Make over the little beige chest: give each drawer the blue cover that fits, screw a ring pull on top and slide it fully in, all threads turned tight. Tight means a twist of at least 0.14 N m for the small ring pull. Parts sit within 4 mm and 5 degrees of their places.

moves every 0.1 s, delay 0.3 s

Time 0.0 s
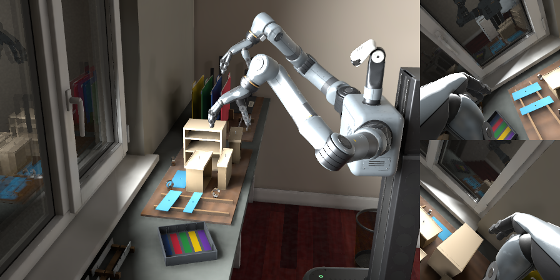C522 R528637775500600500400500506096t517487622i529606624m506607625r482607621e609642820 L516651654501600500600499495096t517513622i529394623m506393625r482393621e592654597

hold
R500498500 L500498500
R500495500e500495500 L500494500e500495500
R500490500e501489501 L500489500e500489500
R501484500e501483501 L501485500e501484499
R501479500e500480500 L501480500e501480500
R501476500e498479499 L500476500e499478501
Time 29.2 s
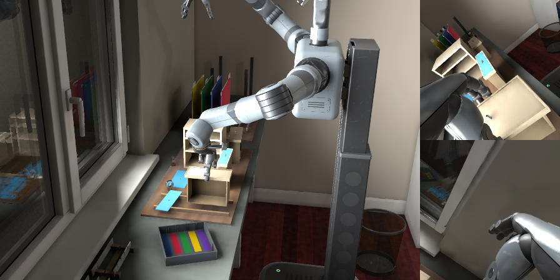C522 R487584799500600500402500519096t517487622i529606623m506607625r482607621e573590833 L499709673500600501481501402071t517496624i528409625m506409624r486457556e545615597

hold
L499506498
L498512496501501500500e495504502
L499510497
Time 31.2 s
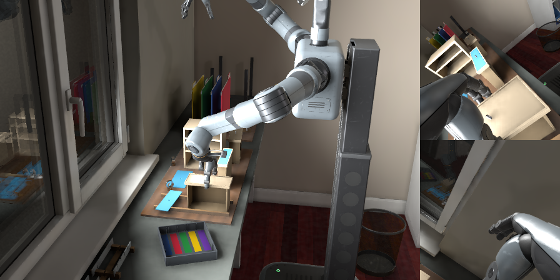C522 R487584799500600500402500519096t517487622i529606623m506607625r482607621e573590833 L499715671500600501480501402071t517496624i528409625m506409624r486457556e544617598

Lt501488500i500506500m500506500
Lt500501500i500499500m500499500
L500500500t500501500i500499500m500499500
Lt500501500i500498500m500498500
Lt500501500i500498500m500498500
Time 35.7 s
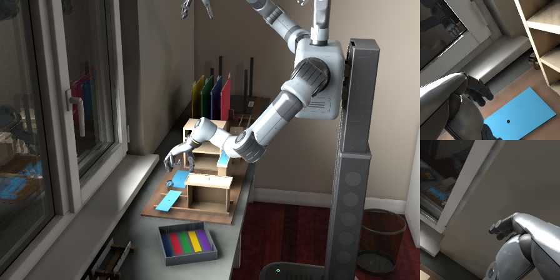C522 R487584799500600500402500519096t517487622i529606623m506607625r482607621e573590833 L469731729500600500598500481071t517497624i528410624m506410625r487459566e533668643

L500513500
L500511500
L500506500
L500502500
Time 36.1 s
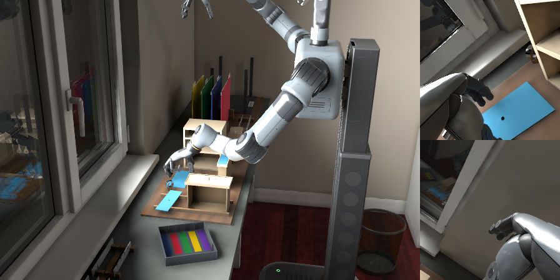C522 R487584799500600500402500519096t517487622i529606623m506607625r482607621e573590833 L469739729499600500598501482071t517497624i528410624m506410625r487459567e535671646

hold
hold
Lt500495500i499506500m500505500
hold
Li499506500m500505500
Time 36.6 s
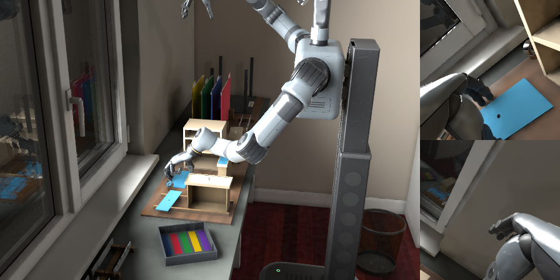C522 R487584799500600500402500519096t517487622i529606623m506607625r482607621e573590833 L469741729499600500598501482071t517497624i528410624m506410625r487459567e535671646

Lt500495500i499506500m500505500
Lt500495500m500505500
Lt500494500i500505500m500505500
Lt500500501i500505500m500499500
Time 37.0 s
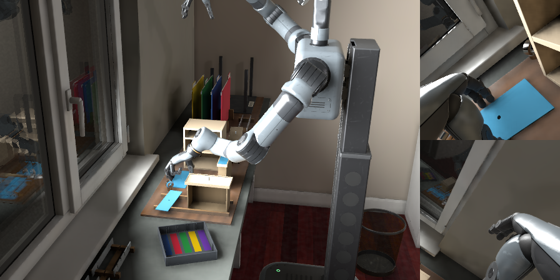C522 R487584799500600500402500519096t517487622i529606623m506607625r482607621e573590833 L469741729499600500598501482062t517495623i527417625m506415625r487459567e535671646

Lt500501500i500505500m500499500
Li500505500
Lt500498500i500501500m500502500
Lt500494500i500502500m500504499r500500498
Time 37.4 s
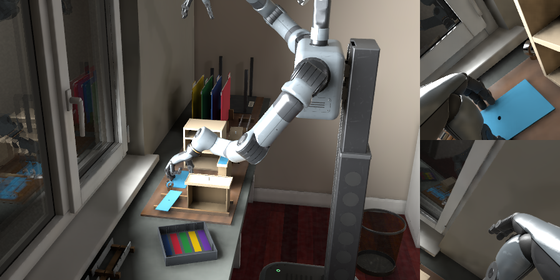C522 R487584799500600500402500519096t517487622i529606623m506607625r482607621e573590833 L469740729499600500598501482058t517493624i526422625m506417625r487459567e535671646

Lt500491500i500503500m500505499r500500497
hold
Lm500502500r500500497
Lr500500497
hold
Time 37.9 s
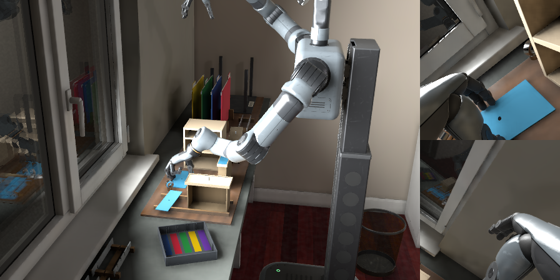C522 R487584799500600500402500519096t517487622i529606623m506607625r482607621e573590833 L469740729499600500598501482051t516489624i526423625m506420624r487459564e535671646

Lr500500497
L500498500
L500490500
L501480499500503500500r500499498
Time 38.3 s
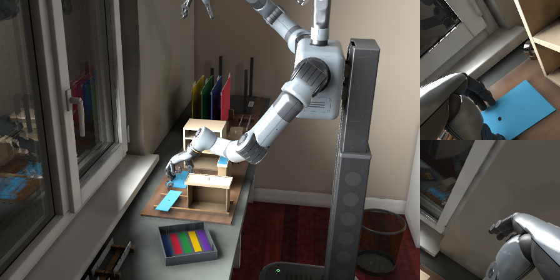C522 R487584799500600500402500519096t517487622i529606623m506607625r482607621e573590833 L469740729499600500598501482051t516488624i526423625m506420624r487459561e535671646

L503472498499509500500t501493499i500506499m500506499r500499498e492487483
L507468494499516500500t501494499i500506499m500506499r500499498e491481473
L509474490500517500500t500496500i500504500m500503500r500501509e495482471
L506488493500510500500t499497501i500503501m500503501
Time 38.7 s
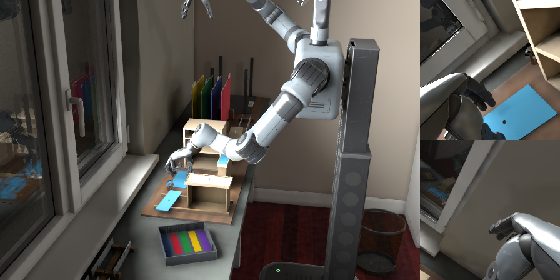C522 R487584799500600500402500519096t517487622i529606623m506607625r482607621e573590833 L469735728499600500598501478045t517485624i526426625m506421624r487459558e534670644

L502497498t499497501i500503501m500503501
Lt500496500i500504500m500504500
Lt500495500i499506500m500505500
Lt500495500i499506500m500505500
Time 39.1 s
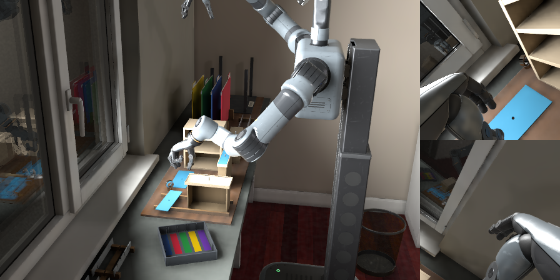C522 R487584798500600500402500519096t517487622i529606623m506607625r482607621e573590833 L472726725499600499592501461034t517480624i526431625m506427624r487460566e532663635

Lt500496500i499505500m500504500
Lt500495500i499506500m500505500
Lt500496500i499506500m500505500
Lt500495500i499506500m500505500
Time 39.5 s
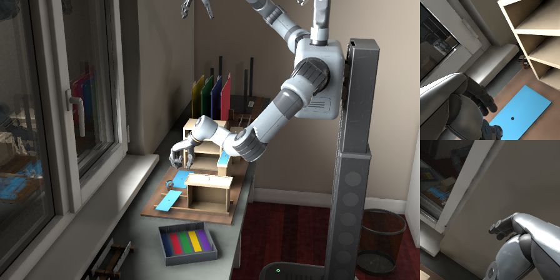C522 R487584799500600500402500519096t517487622i529606623m506607625r482607621e573590833 L472726726499600499592501461021t517474624i525438625m506433624r487460567e532663635

Lt500495500i499507499m500505500
Lt500495500m500505500
Lt500495500m500505500
Lt500495500i500501500m500505500
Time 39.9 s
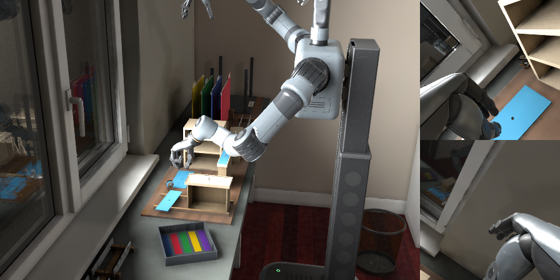C522 R487584799500600500402500519096t517487622i529606623m506607625r482607621e573590833 L472726726499600499592501461009t517468624i524446625m506439624r487460567e532663635

L500501500t500501500i501494501m500498500
L498505502500495500500t500508500i501486500m500491500
L496510505500489499500t500514500i501484501m500485500
L495512506501486499500t500517500i502481500m500483500
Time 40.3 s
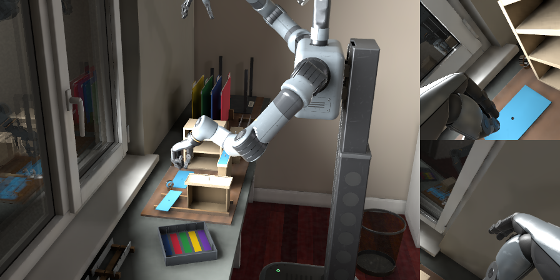C522 R487584799500600500402500519096t517487622i529606623m506607625r482607621e573590833 L472726726499600499592501461000t517463624i524449624m506444625r487460567e532663635

L495511506501486500500t500518500i502481500m500483500
L497507503500491500500t500518500i502481500m500483500
Lt500516500i501484500m500485500
hold
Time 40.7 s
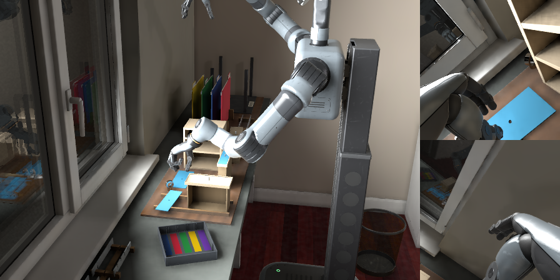C522 R487584799500600500402500519096t517487622i529606623m506607625r482607621e573590833 L470731728500600500598500478040t517481624i526425625m506425625r487460567e533668642

hold
hold
hold
L499508500
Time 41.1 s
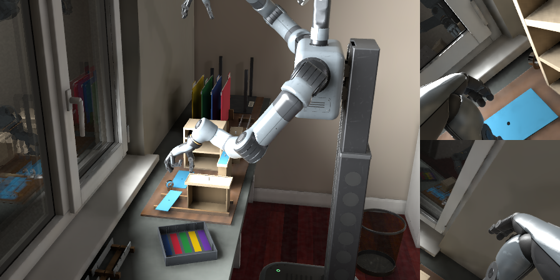C522 R487584799500600500402500519096t517487622i529606623m506607625r482607621e573590833 L470731728500600500598500481070t517496624i528410625m506410625r487460567e533668643

L499516500
L500517500
L501514500
L501512500
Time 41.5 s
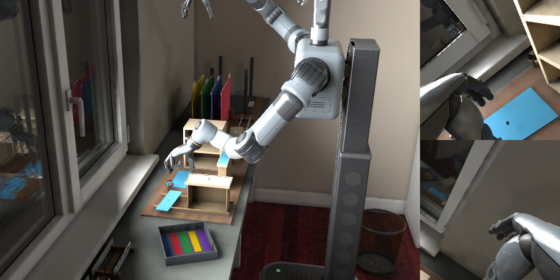C522 R487584799500600500402500519096t517487622i529606623m506607625r482607621e573590833 L470735728500600500598500481071t517497624i528410625m506410625r487460567e534669644

L500510500
hold
hold
hold
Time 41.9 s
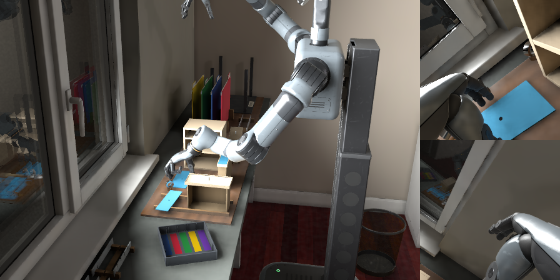C522 R487584799500600500402500519096t517487622i529606623m506607625r482607621e573590833 L470740728500600500598500481071t517497624i528410625m506410625r487460567e535671645

L500501500
hold
hold
hold
Lt500496500i500503500m500505500
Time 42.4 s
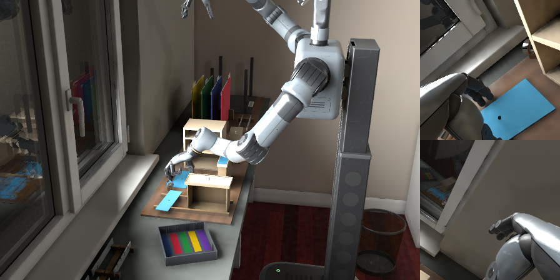C522 R487584799500600500402500519096t517487622i529606623m506607625r482607621e573590833 L470741728500600500598500481071t517497624i528410625m506410624r487460567e535671646

hold
Li500503500m500505500
Lt500496500i500504500m500505500
Lm500505500
Lt500496500i500504500m500505500
Lt500501500i500504500m500499500
Li500504500
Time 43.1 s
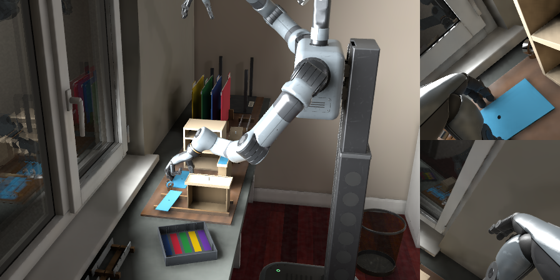C522 R487584799500600500402500519096t517487622i529606623m506607625r482607621e573590833 L470741728500600500598500481063t517494624i527414625m506415625r487460567e535671646

Li500504500
Li500504500
Li500505500
hold
Li500505500
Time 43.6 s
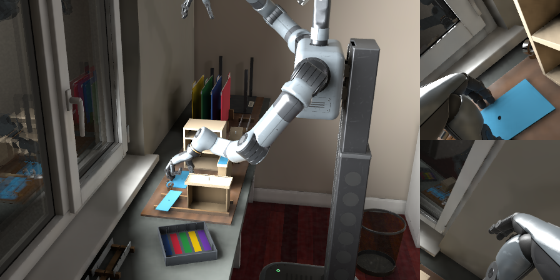C522 R487584799500600500402500519096t517487622i529606623m506607625r482607621e573590833 L470741728500600500598500481061t517495624i527418625m506415625r487460567e535671646

Li500505500
Li499506500
Li499506500
Li500503500
Lt500496500i500502499m500502500r500500499
Lt501492500i500504499m500504500r500500497
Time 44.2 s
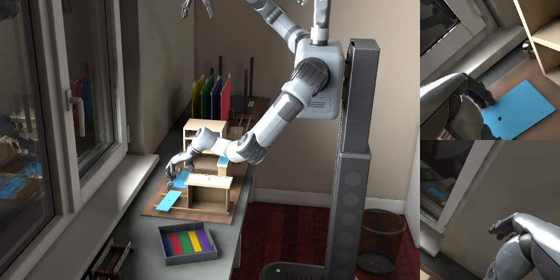C522 R487584799500600500402500519096t517487622i529606623m506607625r482607621e573590833 L470740728500600500598500481059t516495624i526424625m506415625r487460567e535671646

hold
Lr500500497
Lt500496500r500500497
Lr500500497
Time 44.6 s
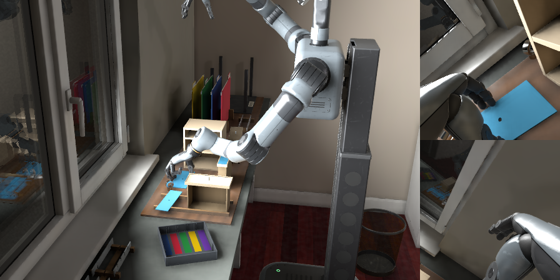C522 R487584799500600500402500519096t517487622i529606623m506607625r482607621e573590833 L470740728500600500598500481053t517491624i526424625m506418625r487459564e535671646

Lr500500497
Lr500500497
hold
Lr500499497
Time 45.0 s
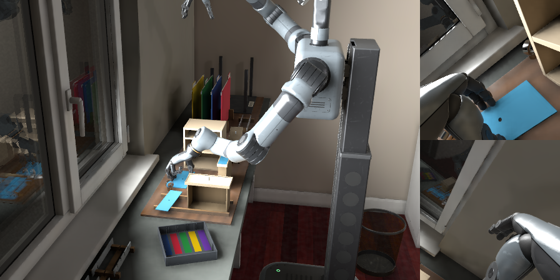C522 R487584799500600500402500519096t517487622i529606623m506607625r482607621e573590833 L470740728500600500598500481052t517490624i526424625m506419625r487459561e535671646

hold
hold
Lr500499499
hold
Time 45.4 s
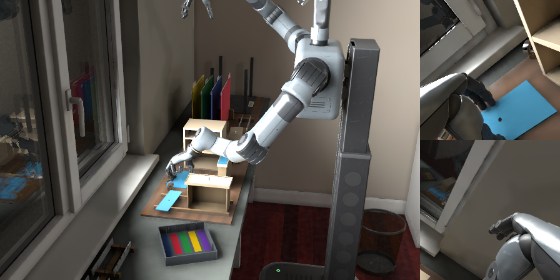C522 R487584799500600500402500519096t517487622i529606623m506607625r482607621e573590833 L470740728500600500598500481052t517490624i526424625m506419625r487459557e535671646

hold
hold
L501501500
hold
hold
Lr500499500
hold
hold
L500500500
hold
hold
hold
hold
Lt501494500i500506499m500502499
Lt501493500
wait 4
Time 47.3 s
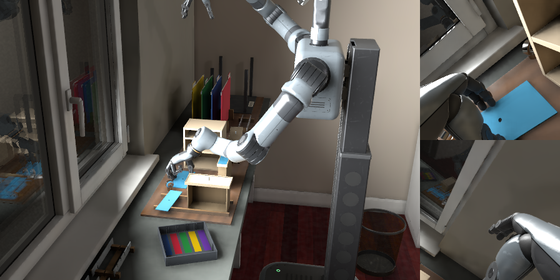C522 R487584799500600500402500519096t517487622i529606623m506607625r482607621e573590833 L470740728500600500598500481051t516490624i526425625m506421624r486457556e535671646

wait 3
L500499499
L500497499
L500496500
L500494500t501489499i499510499m500505500
L500492500
L500491500
L500494500
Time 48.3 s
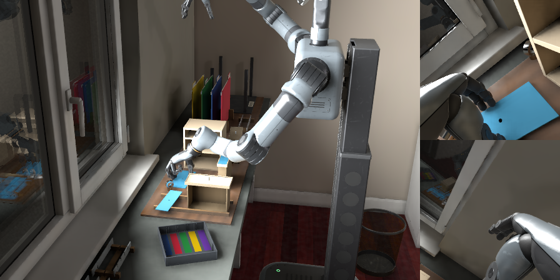C522 R487584799500600500402500519096t517487622i529606623m506607625r482607621e573590833 L470739728500600500598500481049t517489624i526425625m506421624r486457556e535671645

L500497500
Li499511498
hold
L500499500
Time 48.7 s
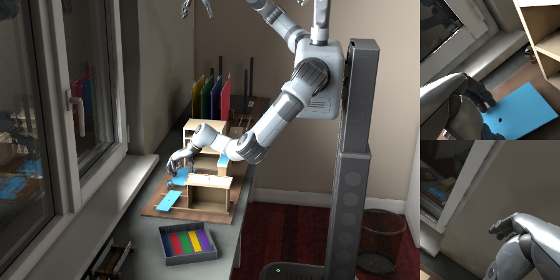C522 R487584799500600500402500519096t517487622i529606623m506607625r482607621e573590833 L470736728500600500598500481046t516488624i526425625m506426624r486457556e535670645

L500490500500501500500
L501481499500503500500t501488499i499512498m500504500
L506476496500510500500t500492499i499507499m500506499e494488482
L510475493500516500500t499501501i500498501m500500501r500503510e494484473
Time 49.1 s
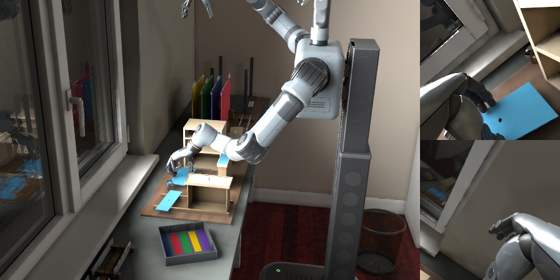C522 R487584799500600500402500519096t517487622i529606623m506607625r482607621e573590833 L470736728500600500598500481044t516486624i526427625m506426624r486457556e535670645

L508484494500512500500t500499501i500500501m500503501e497488480
L503495497500505500500t500498501i500501501
Lt500495500m500504500
Lt500494500i500504500m500505500
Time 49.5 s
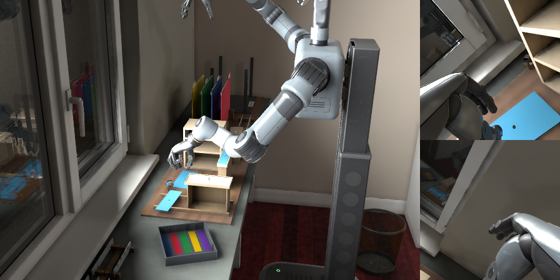C522 R487584799500600500402500519096t517487622i529606623m506607625r482607621e573590833 L472725726499600500594501465027t517476623i525437624m506429624r487459562e532665636

Lt500495500i500504500m500505500
Lt500495500i500504500m500505500
Lt500495500i500504500m500505500
Lt500495500i500504500m500505500
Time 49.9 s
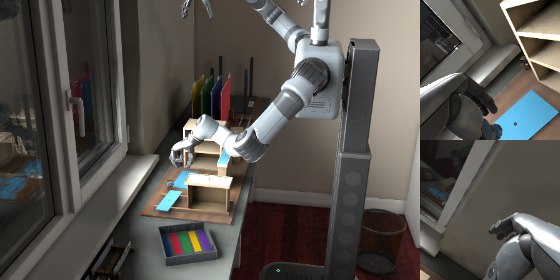C522 R487584799500600500402500519096t517487622i529606623m506607625r482607621e573590833 L472725726500600500593500463017t517471624i525440624m506434624r487460566e532664635

Lt500495500i500504500m500505500
Lt500495500i500504500m500505500
Lt500501500i500498500m500499500
L501504501500498500500t500508500i501487500m500493500
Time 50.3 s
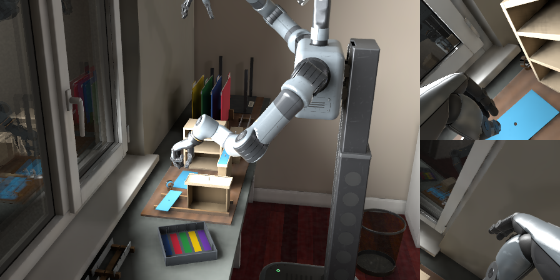C522 R487584799500600500402500519096t517487622i529606623m506607625r482607621e573590833 L472725726500600500593500464006t517465624i524445625m506440625r487460566e532664635

L502511502500494500500t500515500i502483500m500487500
L502514503500493500500t500518500i502483500m500484500
L501513503500493500500t500518500i502482500m500482500
L501508502t500518500i502481500m500482500
